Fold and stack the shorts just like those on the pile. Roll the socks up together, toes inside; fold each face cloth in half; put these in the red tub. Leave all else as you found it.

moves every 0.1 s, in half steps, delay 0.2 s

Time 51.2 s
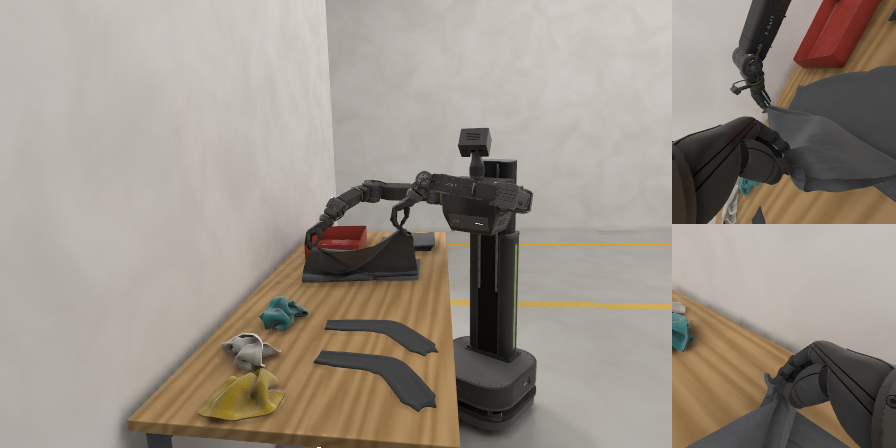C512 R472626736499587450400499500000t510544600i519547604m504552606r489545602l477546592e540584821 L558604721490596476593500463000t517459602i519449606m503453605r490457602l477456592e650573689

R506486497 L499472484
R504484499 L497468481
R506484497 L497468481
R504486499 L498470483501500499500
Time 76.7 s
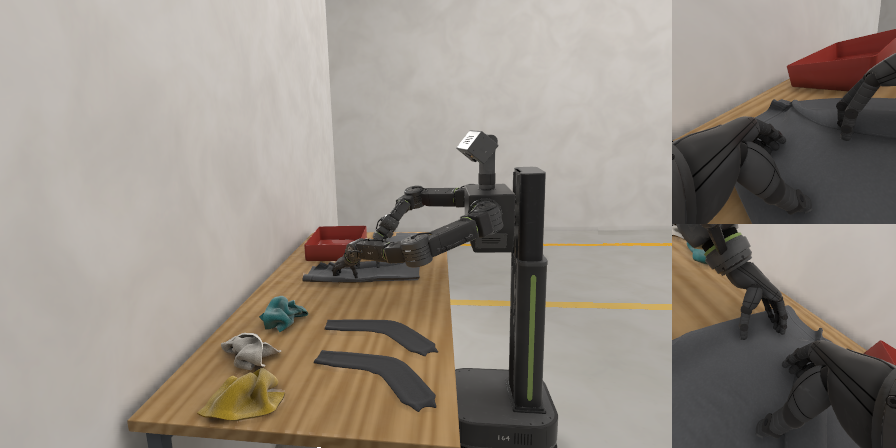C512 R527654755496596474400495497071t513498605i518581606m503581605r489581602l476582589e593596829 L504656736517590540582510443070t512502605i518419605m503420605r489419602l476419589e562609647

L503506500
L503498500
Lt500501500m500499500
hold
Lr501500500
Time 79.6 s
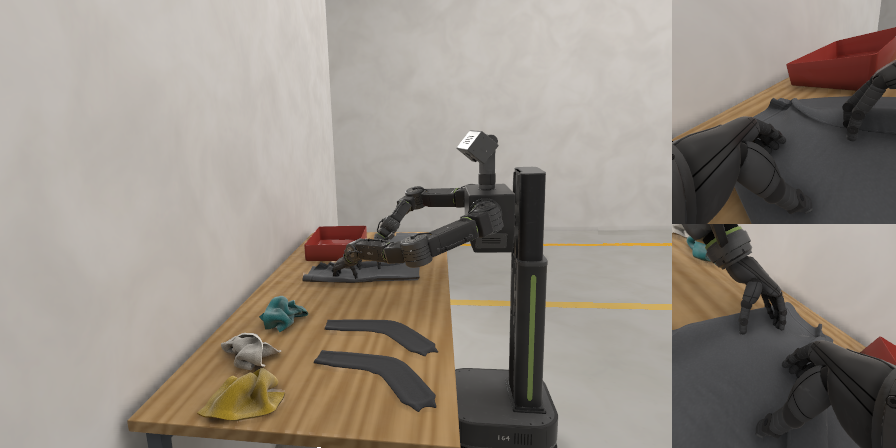C512 R529656758496596474400495497071t513498605i518581606m503581605r489581602l476582589e595597832 L504657736518590539582509443071t513502604i518419605m503419605r490419602l476419589e562609648

R518500546
R518500546e531490531
R518498546
R518498546 Lt500500501
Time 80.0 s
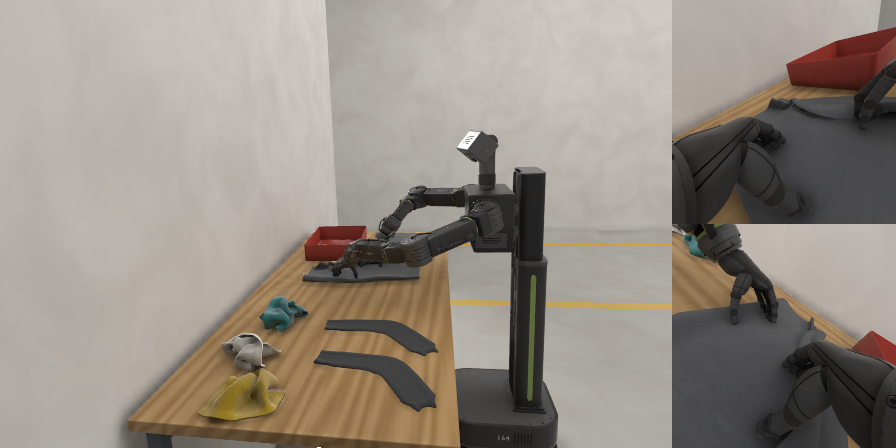C512 R531656765496596474400495497071t513498605i518581606m503581605r490581602l476582589e600597837 L504657736518590539582509443071t513502604i518419605m503419605r490419602l476419589e562609648

R518500546500500500500
R518500546
R518500546 Lr500501501
R519500545
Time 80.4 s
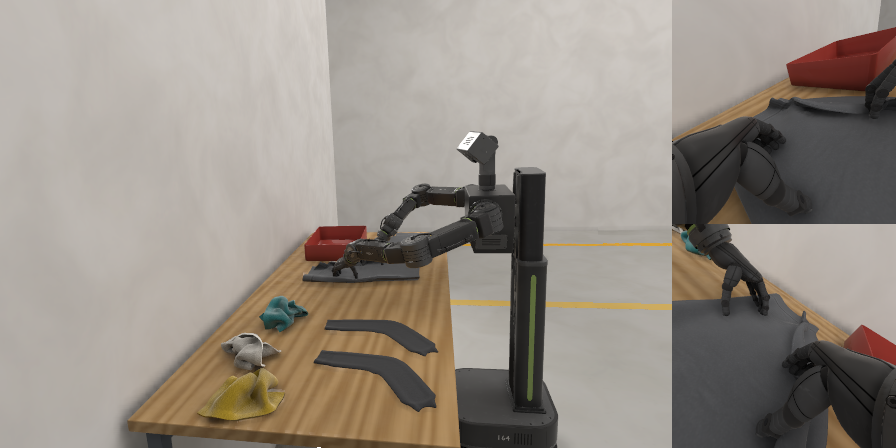C512 R534656772496596474400495497071t513498605i518581606m503581605r490581602l476582589e606596842 L504657736518590539582509443071t513502605i518419605m503419605r490419602l476419589e562610648

R521500543
R522500545m501500501 Lt499500500
R521500546e539492524
R521498546e535488520
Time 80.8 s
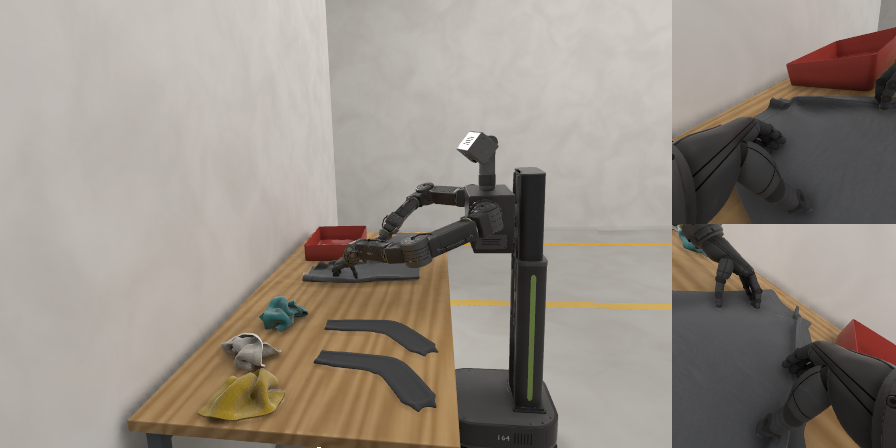C512 R537656779496596474400495497071t513498605i518581606m503581605r489581602l476582589e612595846 L504657736518590539582509443071t513502605i518419605m503419605r490419603l476419589e562610648

R521498543t500503500i500499500m500499499r500496500l500497501 Lr499500500
R521500543t500510501i500495501m500497500r500495500l500496502
R521498543t500517501i500492501m500495500 Lt500500499r500500499
R520496542t500513500r500497500l500497501 Lr500500499
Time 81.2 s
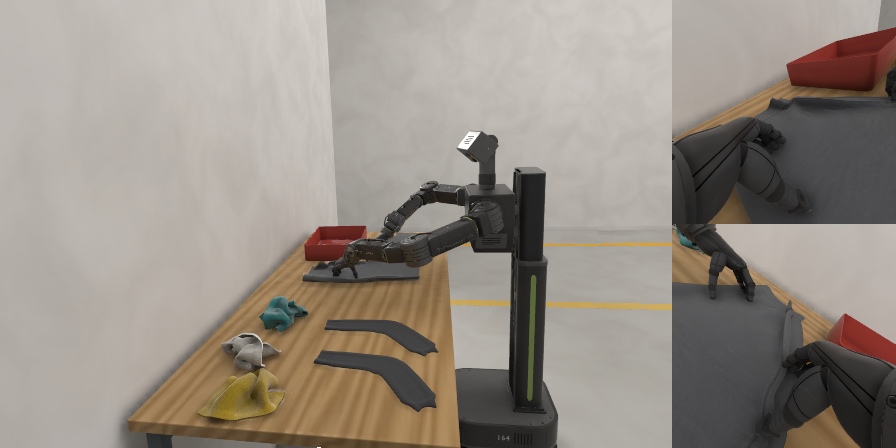C512 R540656786496596474400495497069t513499605i518580606m504581605r489579602l476580590e618594850 L504656736518590539582509443071t513502605i518419605m503419605r489419603l476419589e562609648

R517488536t499492499i500504499m500502500r500504500l500503499
R513476526
R511466517
R508462509r500502500
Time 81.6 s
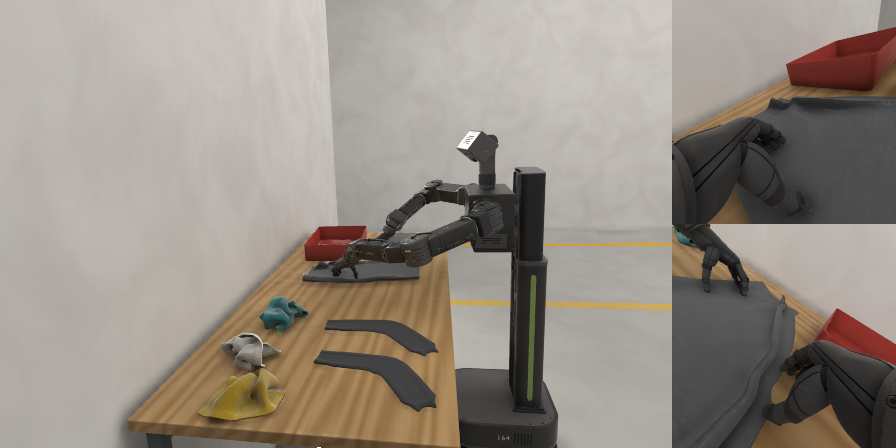C512 R542655792496596474400495497058t513507605i518577606m504578606r489578602l476579590e623593852 L504657737518590539582509443071t513503604i518419605m503419605r489419602l476419589e562609648

R505466506
R504472504 Lt500499501
R503480503 Lr500501501
R503488500
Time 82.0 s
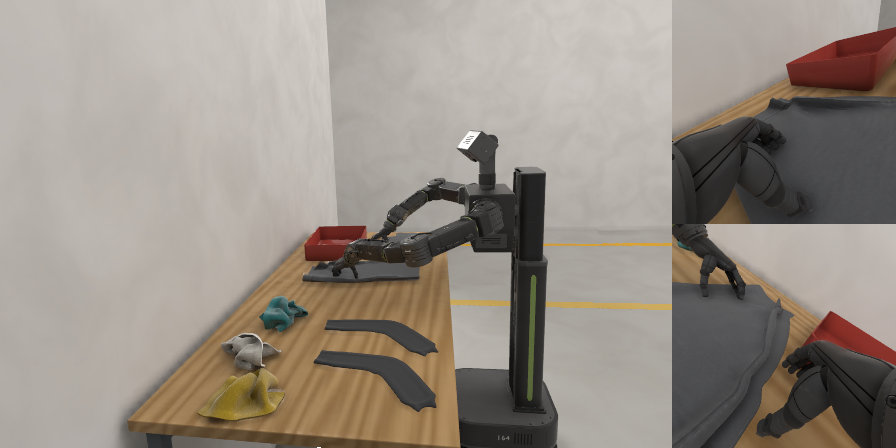C512 R543650794496596474400495497070t512498605i518581605m504580606r489581602l476581589e626591853 L504657737518590539582509443071t513502604i518419605m503419605r489419602l476419589e562609648

hold
R501496499
hold
hold
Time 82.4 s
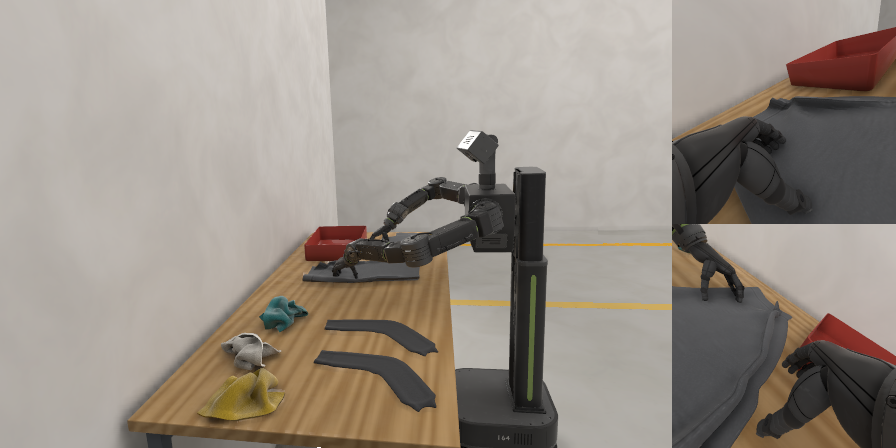C512 R544648795496596474400495497070t512498605i518581605m504580606r489581602l476581589e626591853 L504657736518590539582509443071t513502605i518419605m503419605r489419602l476419589e562609648

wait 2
R498494491 L503500500
R492490483 L500496500
R484482471 L500492500
R478476461 L497488500
R470468449e449480477 L497484500501500501500
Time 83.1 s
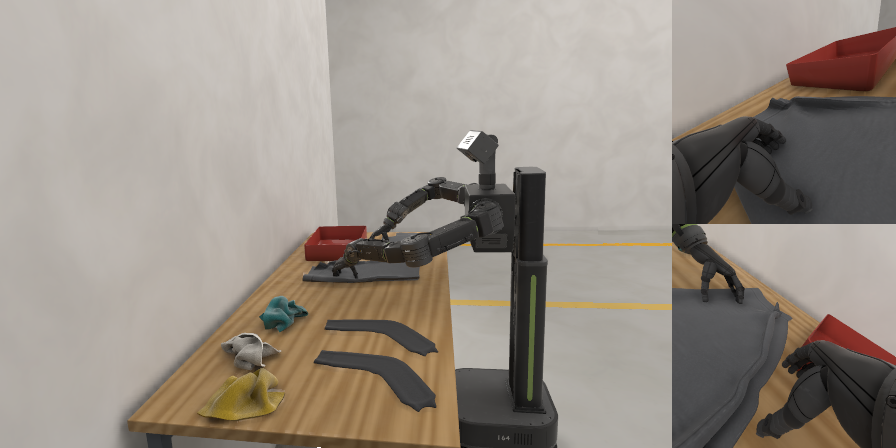C512 R543647793496596474400495497070t512498605i518581605m504580606r489581602l476581589e624590853 L504656737518590539582509443071t513502605i518419605m503419605r489419602l476419589e562609648

R460464439 L494482500r500499500
R453464434 L493480498
R448470431 L492482500
R442478434500500503500 L490486498
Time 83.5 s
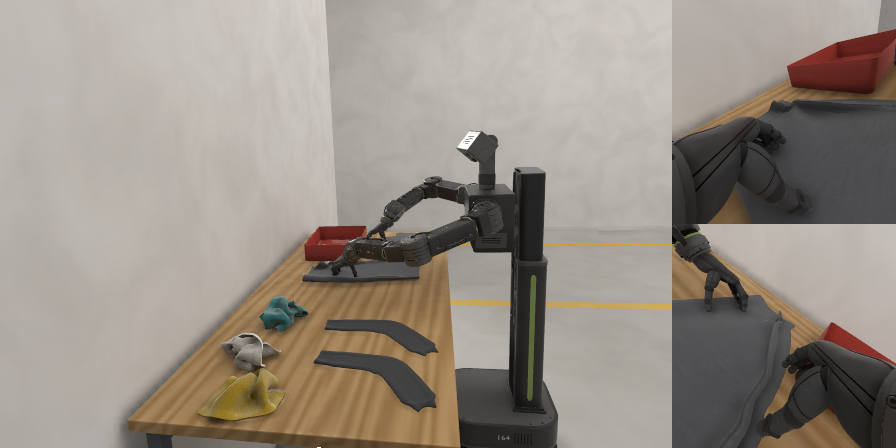C512 R538643786496596474400495497070t512498605i518581605m504580606r489581602l476581589e615587848 L503654737517590540582509443070t513502605i518419605m503419605r489419603l476419589e562608648

R439486437500502503500 L489492500
R433492439 L487496498t500501500
R430496445499504501500e430494439 L486498499
R424500450500506500500e433496436 L485498498
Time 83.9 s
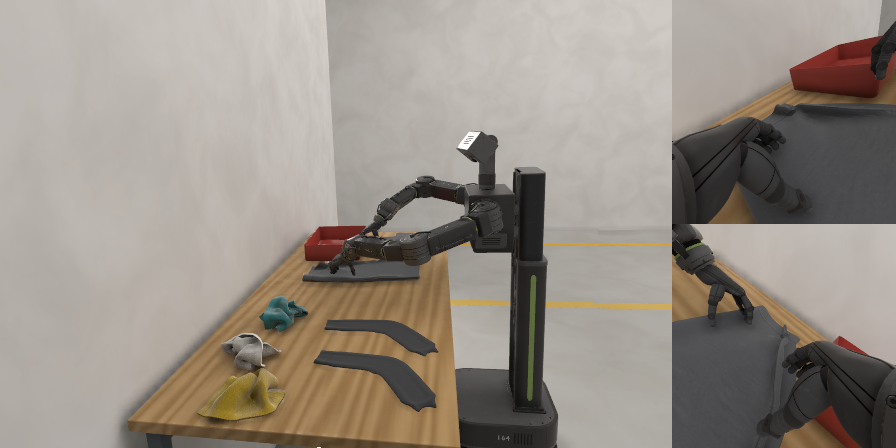C512 R528640775496596474400495497070t512498605i518581605m504581606r489581602l476581589e604586841 L501652737517590540582510443070t513502605i518419605m503419605r489419603l476419589e561608649

R421502456 L482498498
R420502460501506501500 L480498499
R418502464500506503500 L480498499
R418504467500506503500 L482498498
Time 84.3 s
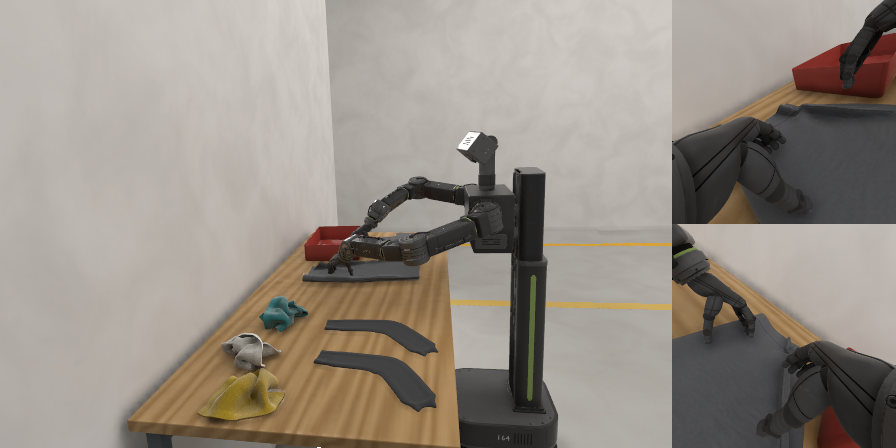C512 R516640768496596474400495499070t512498605i518581605m504581606r489581602l476581589e594586831 L498652736517590540582509443071t513503605i518419605m503419605r489419603l476419589e560609651

R415504470500506503500 L482498498
R415506472500506503500 L483498499
R415508472500506503500e450520413 L483498499
R416514477500506500500 L486500499
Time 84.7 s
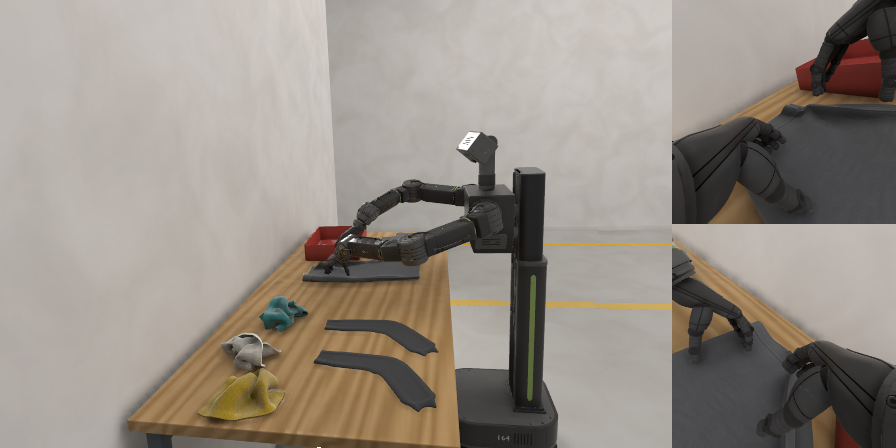C512 R503640762495596474400495502070t512498605i518581605m504581606r489581602l476581589e586588819 L495652736517590540582509443071t513503605i518419605m503419605r489419603l476419589e560609653

R417518478 L489502500
R423532481 L490506501
R431546484500502503500 L493510501
R454556491 L496514501
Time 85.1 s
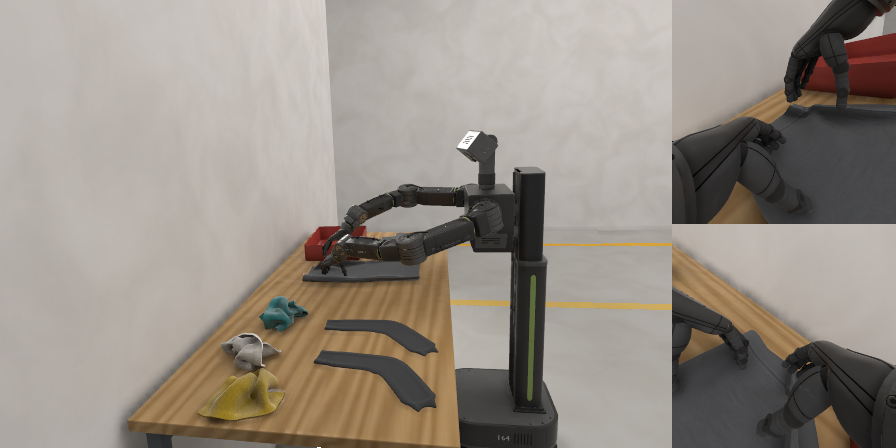C512 R489643758495596474400496505070t512498605i518581605m504581606r489581602l476581589e579593805 L492653736517590540582509443071t513503605i518419605m503419605r489419603l476419589e559609656

R475560496 L500518500
R492554500 L501518501
R500544500 L503516500
R501528501 L501510501
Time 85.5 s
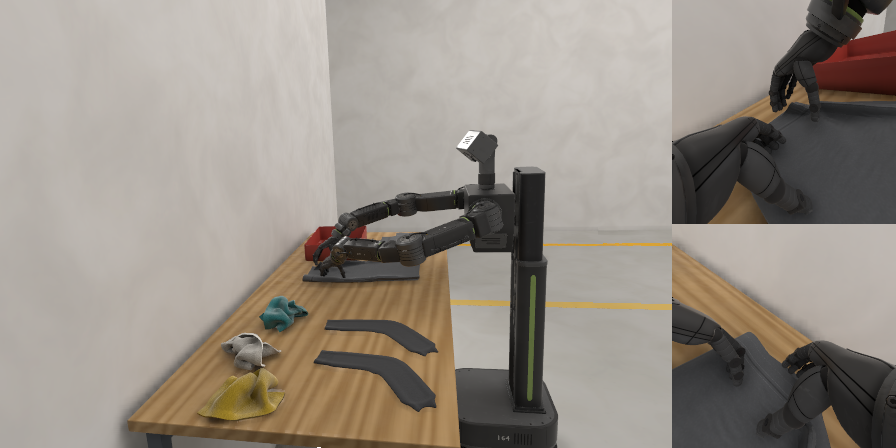C512 R481651756494596474400495505070t512498605i518581605m504581606r489581602l476581589e577600795 L491655736517590540582509443071t513503605i518419605m503419605r489419603l476419589e559611657

R504514502 L504506502t500497500i500502500m500501500r500504500l501503501
L504504502t500491501i500505501m500503500r500506500l501504502
Lt500485501i499508501m501504500
Lt500487501i500506501r500505500l500503501
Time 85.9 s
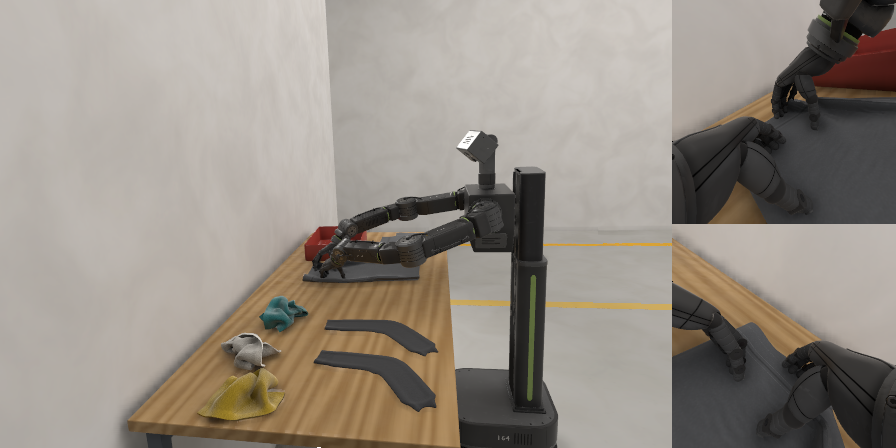C512 R481656756493596474400494505070t512498605i518581605m504581606r489581602l476581589e577602793 L491657736517590540582510443071t513503605i518420605m503419605r490420602l477420590e559611657

Lt499493500i500502500r500504500
Lt498498500m500501500r500505500l500502500
Lt498501499
Li500499499r499505500l499500500
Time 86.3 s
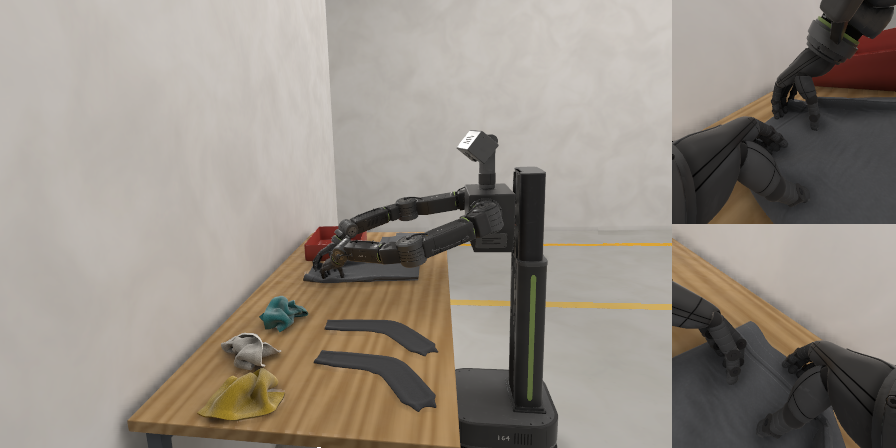C512 R481656756493596474400494505070t512498605i518581605m504581606r489581602l476581589e577602793 L491657736517590540582509443058t515495605i518426606m504423605r490423602l478426592e559611657

Lt498501499
Lm500502500r499505500l499500499
R504498504 Lt498499500i500501500r500506500l499501499
R504500510500498500500 Lm500503500r500506500l499501499
R503500519501496499500 Lr500506500l499500499
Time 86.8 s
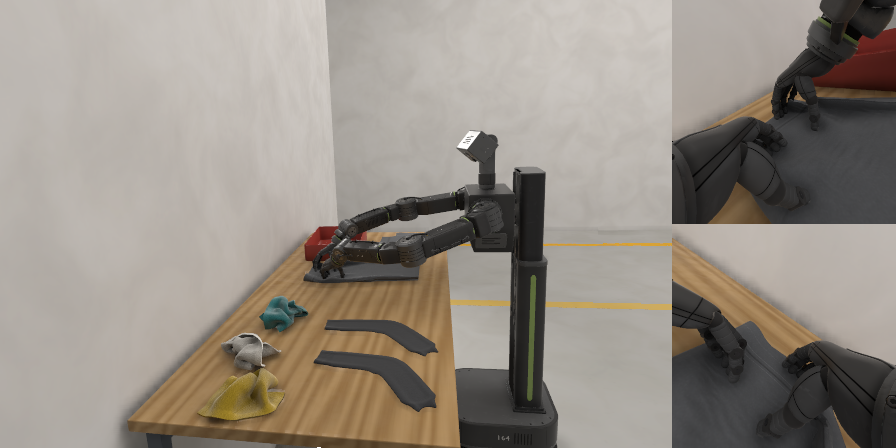C512 R481656756493596474400494505070t512498605i518581605m504581606r490581602l476581589e577602793 L491657736517590540582510443059t514497604i518425605m504424605r490426602l478430593e559612657

R505500526 Ll499499498
R504500531504496499500
R507500537504494499500
R507500540
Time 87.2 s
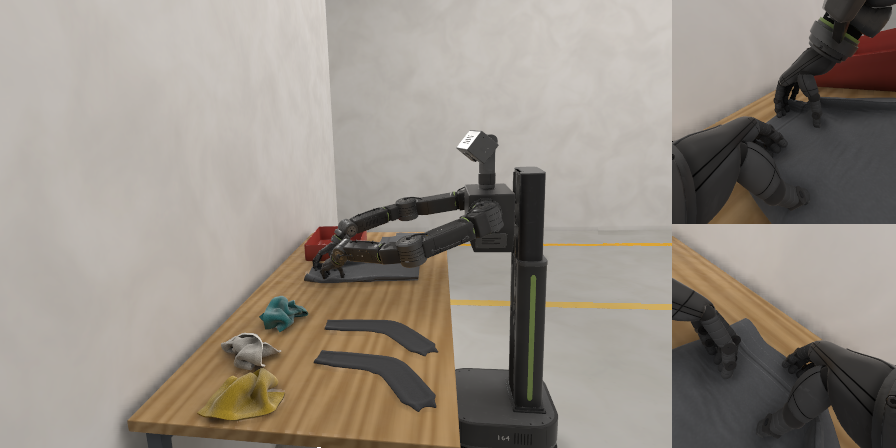C512 R481656760494597475400495503070t512498605i518581605m504581606r490581602l476581589e577603795 L491657736517590540582510443057t514496605i518426605m504426605r490428602l477431592e559612657

R507502543503494497500
R505502541503494497500
R505502544504494499500m499500500
R504500543503494500500
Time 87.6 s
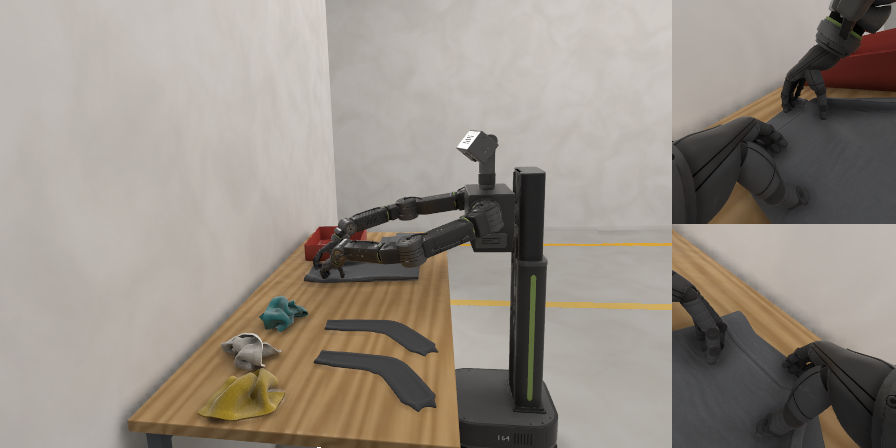C512 R482656766496597477400496500070t513498605i518581605m504581606r490581602l476581589e578603798 L491657736517590540582510443057t514496605i518426605m504426605r490428602l477430591e559612657

R505498541503492500500
R505498541503492500500
R505498541503492500500
R505498541504494499500
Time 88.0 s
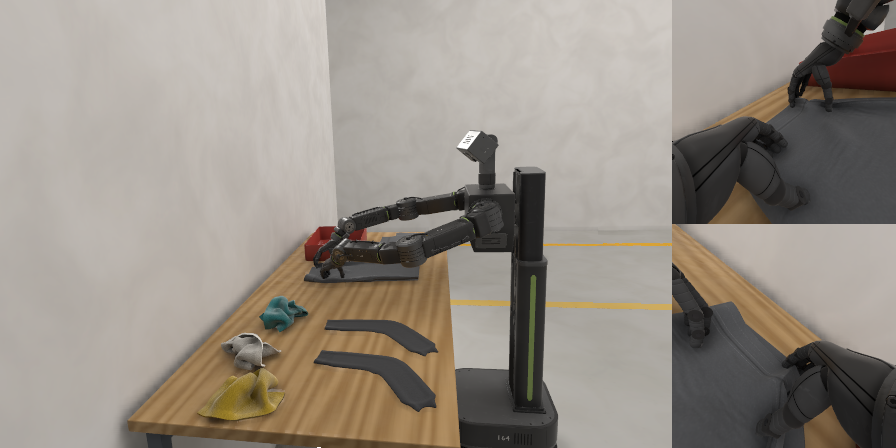C512 R482656772497598478400496496070t513498605i518581605m503581606r490581602l476581589e579604800 L491657736517590540582510443057t514496605i518426605m504426605r490428602l477430591e559612657

R505498541503494500500
R507496537503494500500
R507490531503494500500
R509478519
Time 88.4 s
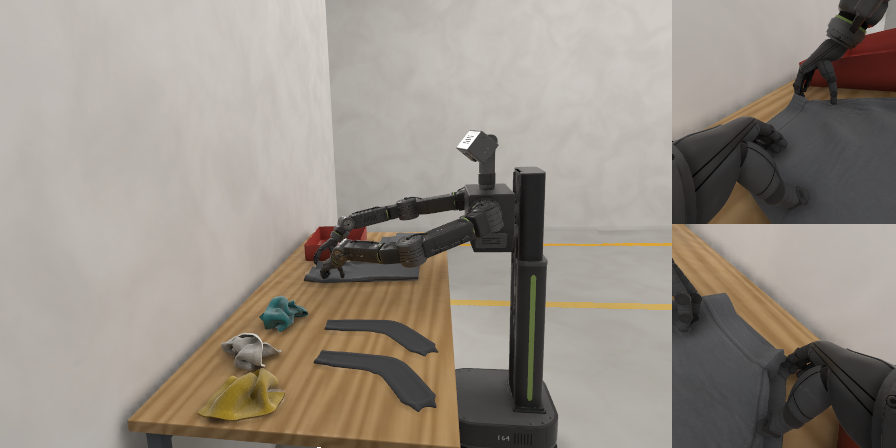C512 R482656779498598480400496492070t513498605i518581605m503581606r490581602l476581589e579604802 L491657736517590540582510443057t514496605i518426605m504426605r490428602l477430591e559612657

R510468507e501478516
R510462499
R510460496
R510462493
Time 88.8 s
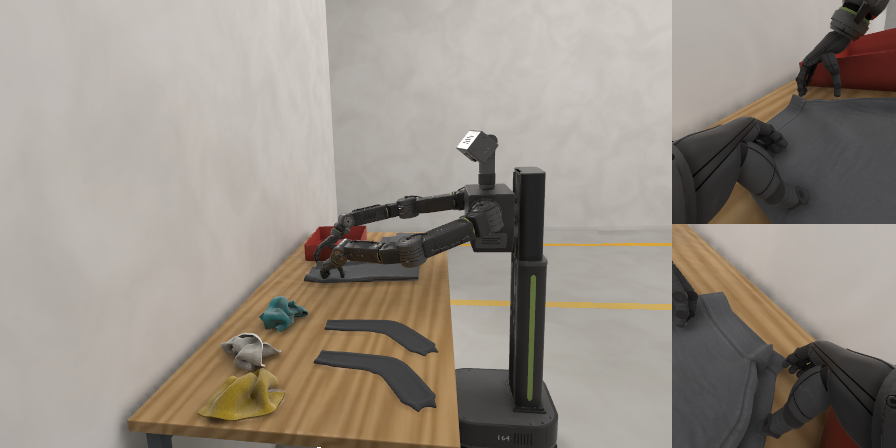C512 R483653781498598481401497491070t512498605i518581605m503581606r490581602l476581589e580602806 L491657736517590540582510443057t514496605i518426605m504426605r490428602l477430591e559612657

R510466496
R509472498
R507478496
hold
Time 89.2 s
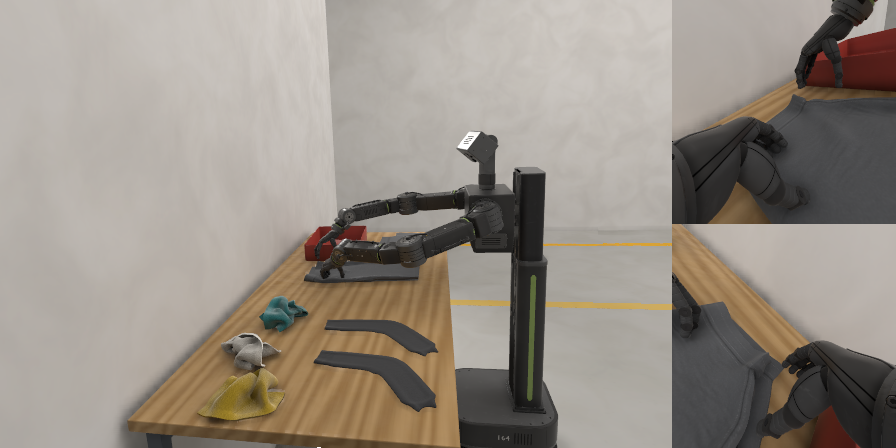C512 R484647781498598481401497491070t512498605i518581605m503581606r490581602l476581589e581598808 L491657736517590540582510443057t514496605i518426605m504426605r490428602l477430591e559612657

hold
hold
hold
R513492496 L504494499
R523486492 L509486498
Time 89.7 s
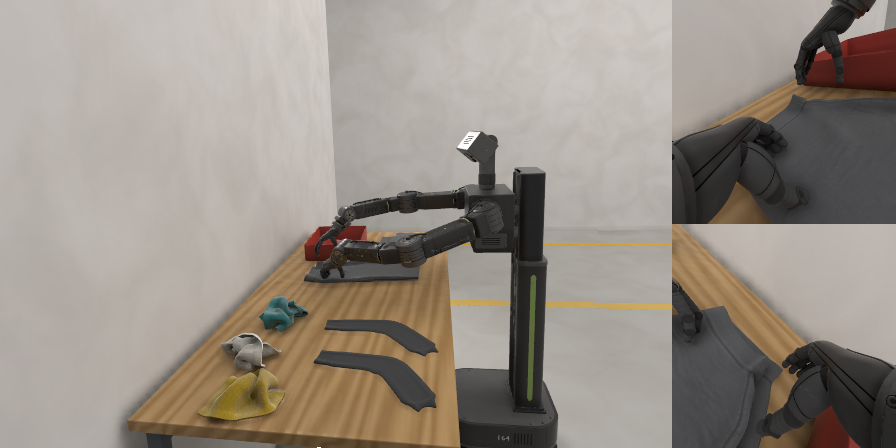C512 R484646780499598481401497491070t512498605i518581605m503581606r490581602l476581589e581597809 L491657736517590540582510443057t514496605i518426605m504426605r490428602l477430591e559612657

R539478486 L513470496
R553472481 L519458497e499472482
R573472476 L526456495500502500500e502470476
R589478470 L536464494499506501500t500502500i500497500m500497500r500492500l500495500e504478475
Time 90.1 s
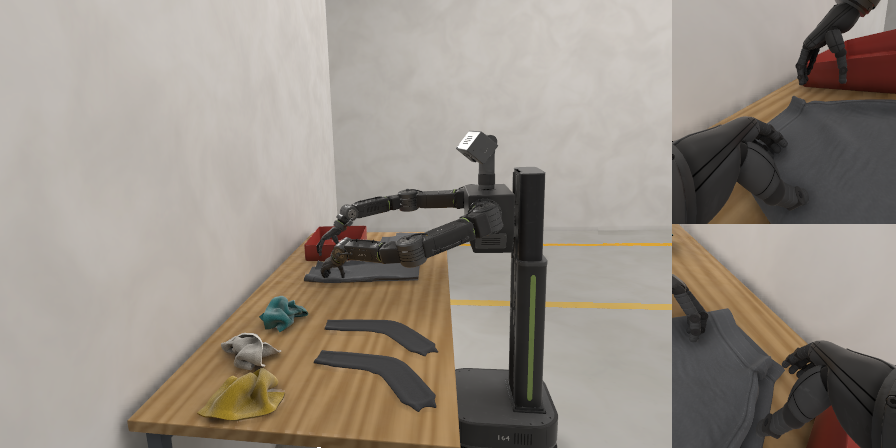C512 R488643778498598481400497491070t512498605i518581605m503581606r490581602l476581589e583595815 L492653736517590540582510443057t513496605i518426605m504426605r490431602l477430591e559610655

R599486469499496499500 L547476495499510501500t500507500i500493500m500493500r500487500l500489498
R605494469e541476560 L555488495496514501500
R607498472499494499500e544480557 L565494497496516501500
R609500473499494499500 L574496497496516501500l500497499
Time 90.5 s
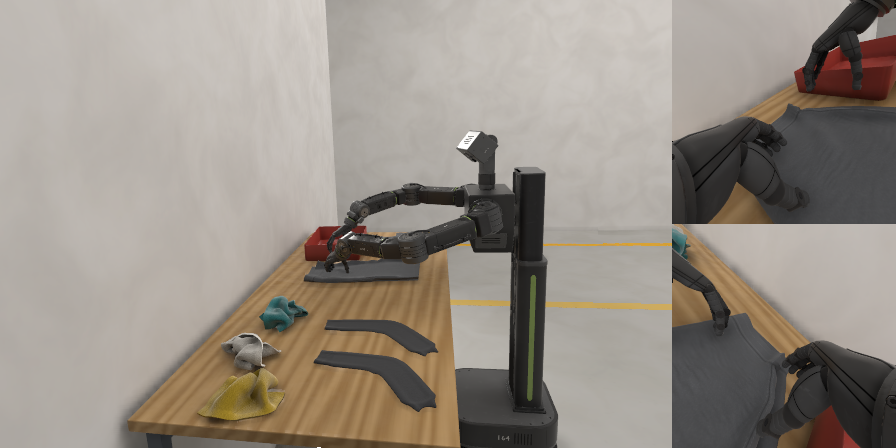C512 R502641774498598481401496490070t512498605i518581605m503581606r490581602l476581589e590590826 L498649735518591538579510440068t513501605i518420606m504421605r490421602l477421590e561607650

R610502475499494499500 L581498499497518503500l500499500e516494464
R609502476499494499500 L588498501499518501500l500499500
R608504479499492499500 L592498502496518501500
R608506482 L596500501496516501500
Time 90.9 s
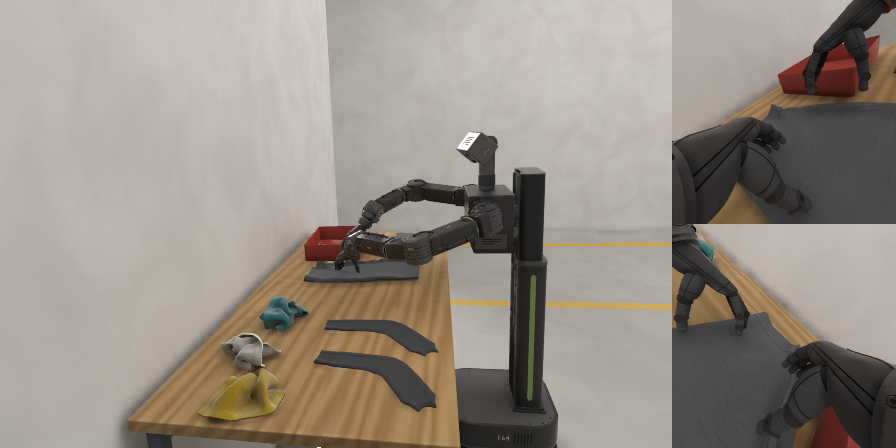C512 R518641770499598480401496487070t512498605i518581605m503581606r490581602l476581589e597588834 L510649735520592535573510433071t513503605i518419606m504420605r490419602l477418589e563606644

R610506483499494499500 L598498503496516501500
R610508483499494499500 L600498503497518500500
R608508485499492499500 L603498503497518500500
R608510487499492499500 L603498503496518501500
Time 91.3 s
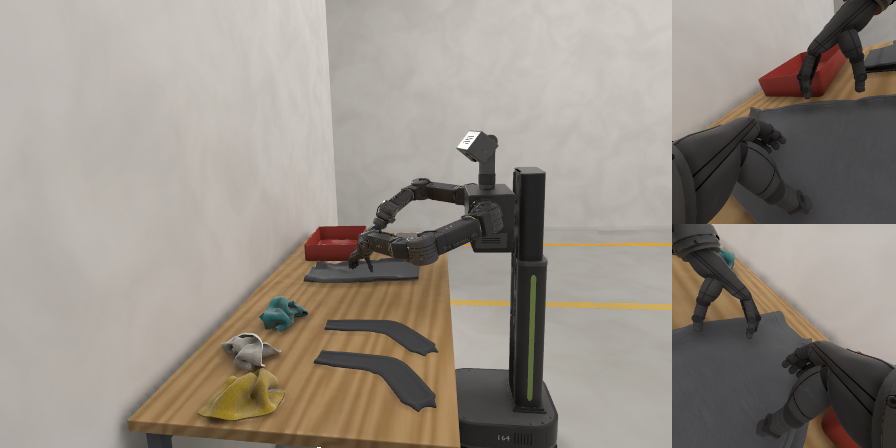C512 R535642767499598480401496484070t512498605i518581605m503581606r490581602l476581589e604588840 L525649735522593531567509426071t513503605i518419606m504420605r490419602l477419589e566605638

R608510487499492499500e543506531 L602500501496520501500
R608514490 L599502501496520501500
R604524492499494499500 L595508500
R598536494 L586518499499510501500e513506482
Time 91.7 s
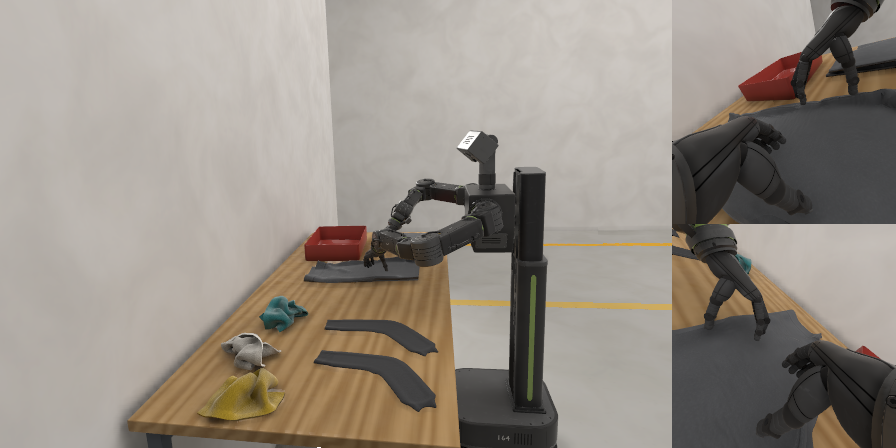C512 R552643765500598479402496480070t512498605i518581605m503581606r490581602l476581589e610590845 L541649735524593527559508420071t513503605i518419606m504420605r490419602l477419589e569605634

R577550497 L567530498e510508488
R552556498 L545538499500502500500
R528554498 L526540498
R516548499 L513534499
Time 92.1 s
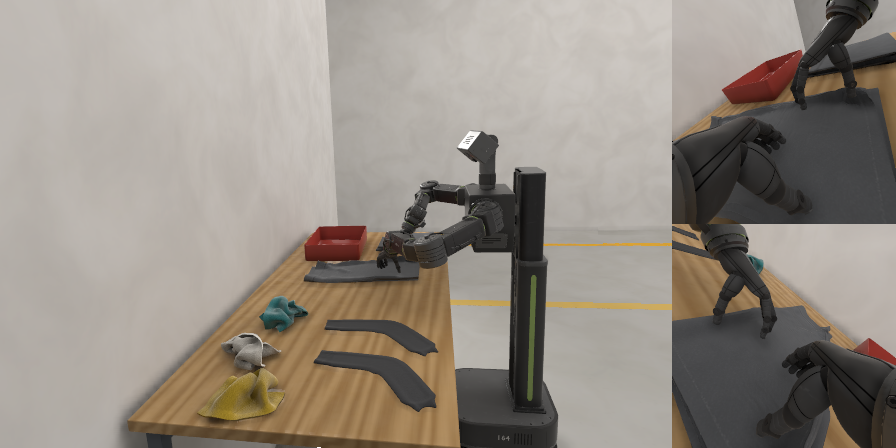C512 R565650765500598479402496479070t512498605i518581605m503581606r490581602l476581589e615595849 L552653735524594525556508418071t513503605i518419606m504420605r490419602l477419589e571606632

L506524500
R504516499 L503512500
hold
Lt500499500
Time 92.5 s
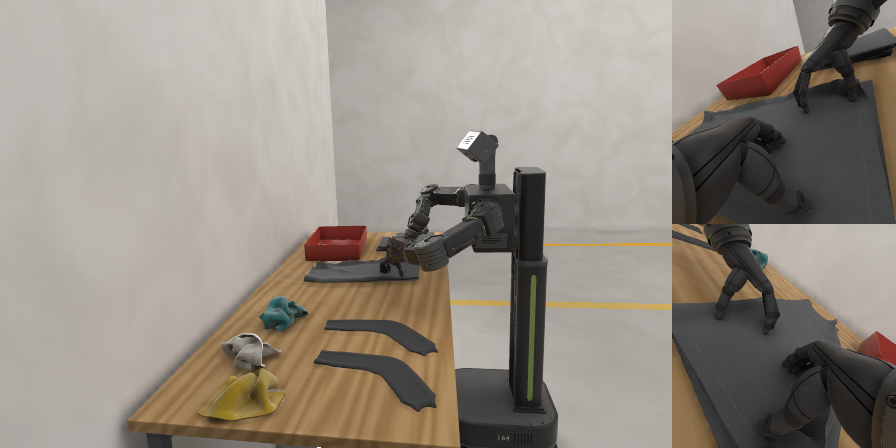C512 R566656765501598479402496479070t512498605i518581605m503581606r490581602l476581589e616599849 L553657735524594525556507418071t513503605i518419606m504420605r490419602l477419589e571608632

hold
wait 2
R504500504
R505500509
R509500516 Lt500499500
